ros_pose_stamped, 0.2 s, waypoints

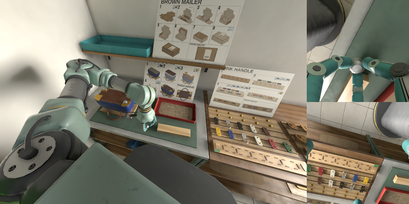R 330 -350 1117, 0 0 -100, 0 100 0, 142, tips 0 -82 147, 71 41 146, -71 41 146. L 341 231 887, 0 0 -100, 29 96 0, 19, tips 0 17 146, 17 -9 146, -14 -8 146. Base. Camera 94 40 1407, 59 35 -72, 50 -86 0
right_pose: {position: {x: 0.3296, y: -0.3502, z: 1.1170}, orientation: {x: 0.000, y: 1.000, z: 0.002, w: 0.001}}
right_gripper: {position: 0.1421}
right_thumb: {thumb_x: 0.0000, thumb_y: -0.0824, thumb_z: 0.1469}
right_index: {index_x: 0.0711, index_y: 0.0411, index_z: 0.1463}
right_middle: {middle_x: -0.0711, middle_y: 0.0414, middle_z: 0.1463}
left_pose: {position: {x: 0.3414, y: 0.2306, z: 0.8872}, orientation: {x: -0.147, y: -0.989, z: 0.001, w: 0.000}}
left_gripper: {position: 0.0191}
left_thumb: {thumb_x: 0.0000, thumb_y: 0.0170, thumb_z: 0.1463}
left_index: {index_x: 0.0166, index_y: -0.0094, index_z: 0.1461}
left_middle: {middle_x: -0.0142, middle_y: -0.0085, middle_z: 0.1463}
base: {forward: 0.0000, left: 0.0000, turn_left: 0.000}

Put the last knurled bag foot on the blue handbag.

right_pose: {position: {x: 0.3296, y: -0.3505, z: 1.1169}, orientation: {x: 0.000, y: 1.000, z: 0.002, w: 0.001}}
right_thumb: {thumb_x: 0.0000, thumb_y: -0.0823, thumb_z: 0.1469}
right_index: {index_x: 0.0708, index_y: 0.0411, index_z: 0.1462}
right_middle: {middle_x: -0.0710, middle_y: 0.0414, middle_z: 0.1463}
left_pose: {position: {x: 0.3405, y: 0.2316, z: 0.9431}, orientation: {x: 0.045, y: -0.999, z: -0.002, w: 0.003}}
left_gripper: {position: 0.0041}
left_thumb: {thumb_x: 0.0000, thumb_y: 0.0069, thumb_z: 0.1417}
left_index: {index_x: 0.0033, index_y: -0.0018, index_z: 0.1395}
left_middle: {middle_x: -0.0012, middle_y: -0.0001, middle_z: 0.1388}
